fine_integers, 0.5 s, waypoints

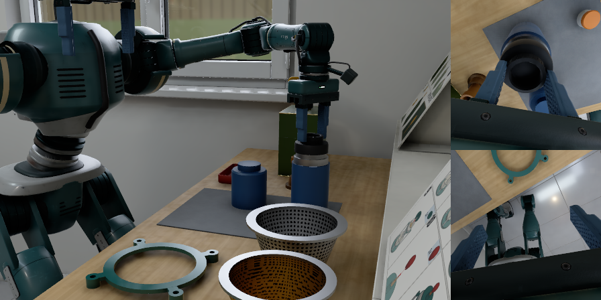R 377 -178 378, 0 0 -100, 0 -100 0, 110. L 550 247 181, 0 0 -100, -31 -95 0, 49. Base. Camera 1041 -704 399, -59 77 -23, 79 61 -1
37651,-17781,37826,-31404,1,-16,11000,54983,24722,18120,-31010,4942,-9,4895,0,0,0

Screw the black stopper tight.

37703,-17729,37821,-31410,0,-9,11000,54904,24783,18064,-31316,3280,-30,5995,-6,6,0
